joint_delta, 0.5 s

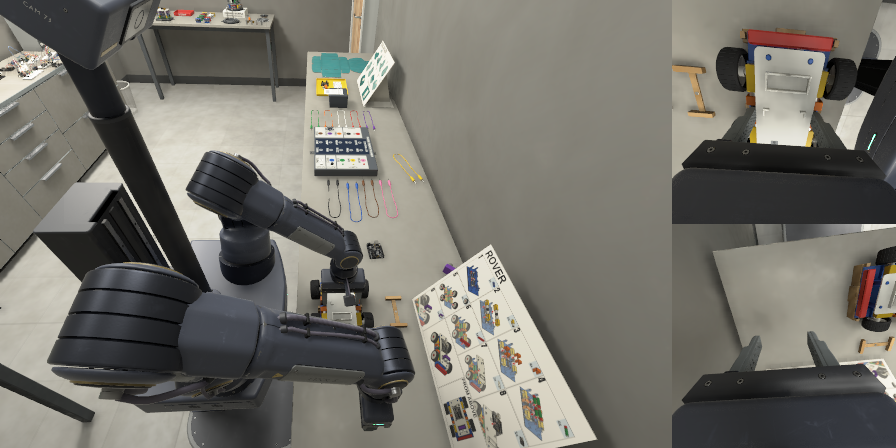R joints -19 8 -24 118 -20 55 8, 359 -272 191, 0 0 -100, 2 100 0, 66. L joints -81 62 -60 119 50 46 81, 332 17 85, 0 1 -100, -100 1 0, 79. Torso joints 524. Base. Camera 263 -437 853, 7 70 -71, 100 -5 4

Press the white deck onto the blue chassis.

R500500500499500500500500 L503499502500501499498515 B500500500
